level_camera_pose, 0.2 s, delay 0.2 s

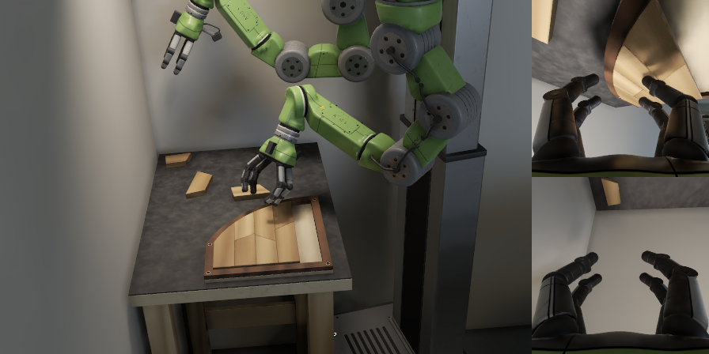R -296 580 1725, -52 85 -2, 4 0 -100, 60, tips 18 -38 147, 18 38 147, -18 38 147, -18 -38 147. L -64 829 1401, -45 82 -35, 72 10 -69, 59, tips 18 38 147, 18 -38 147, -18 -38 147, -18 38 146. Base. Camera 910, -3 49 87, 100 6 0
R426645681448585498504500400060t500500500i500500500m500500500r500500500 L484707600455582465572510431059t500500500i500500500m500500500r500500500 B500500500

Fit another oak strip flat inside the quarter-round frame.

R426645681448585497504500400061 L473710628447584489523502403060r500501501
